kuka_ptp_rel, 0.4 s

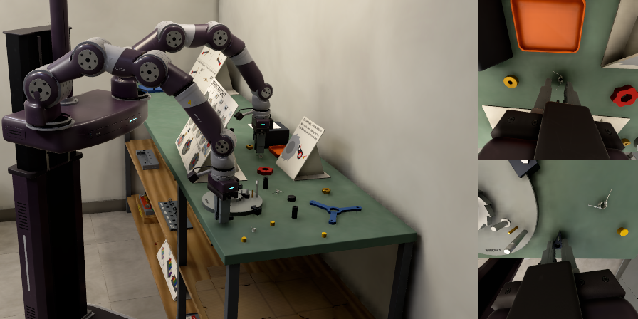R joints -20 57 29 56 1 38 -36, 522 -19 21, 0 1 -100, 82 -57 0, 15. L joints 49 56 22 66 0 35 -14, 377 557 36, 1 0 -100, 58 -81 0, 27. Torso joints 798. Base. Camera 1227 -1399 756, -40 85 -34, 90 44 4

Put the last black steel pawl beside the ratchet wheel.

R: PTP_REL {A1 -4.24, A2 -9.86, A3 -1.14, A4 5.15, A5 -0.11, A6 5.70, A7 -7.75}
R: GRIP(10.5)
L: PTP_REL {A1 0.00, A2 0.15, A3 -0.08, A4 -0.16, A5 -0.01, A6 0.13, A7 0.01}
